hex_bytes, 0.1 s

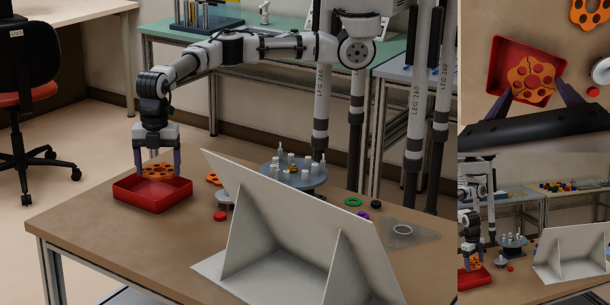R -187 731 1558, 1 100 -1, 100 -1 -9, 84. Base. Camera 1591, -1 40 92, 100 1 0

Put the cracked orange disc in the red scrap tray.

8097D3834800800800530800800800
